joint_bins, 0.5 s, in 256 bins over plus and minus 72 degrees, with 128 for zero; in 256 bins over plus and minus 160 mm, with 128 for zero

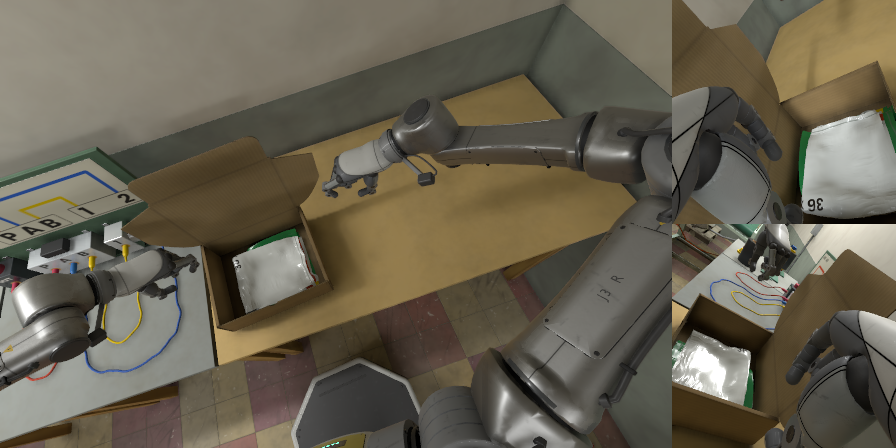R joints 117 85 -141 110 1 37 77, 551 -256 1101, 7 25 -97, 25 93 26, 27, tips 15 20 123, 17 81 124, 7 47 81, -11 43 72. L joints 96 81 -100 133 94 -24 1, 535 162 1056, 5 -12 -99, -38 92 -13, 28, tips 15 -20 122, 17 -81 123, 7 -47 80, -11 -44 71. Torso joints 739. Base. Camera 215 -173 1693, 43 -5 -90, -36 -92 -12

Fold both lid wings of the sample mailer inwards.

128 128 128 128 128 128 128 67 128 128 128 128 128 128 128 128 128 128 128 128 108 145 160 101 199 98 47 68 128 128 128 128 128 128 128 128 128 128 128 128 128 128 128 128
